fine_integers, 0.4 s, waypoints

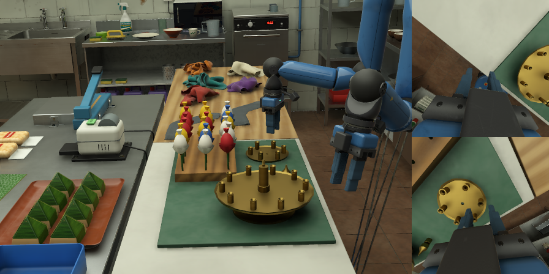R 420 -244 96, 0 0 -100, -46 -89 0, 38. L 333 502 218, 21 12 -97, 50 -87 0, 38. Base. Camera 605 1625 738, 3 -94 -34, -100 -2 -4
41959,-24400,9630,30493,-7456,53,3811,33340,50204,21758,-29538,-7873,-3664,3754,0,0,0

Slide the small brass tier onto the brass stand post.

41813,-24449,4015,30491,-7457,52,3811,33340,50215,21735,-29538,-7885,-3668,3754,12,16,2
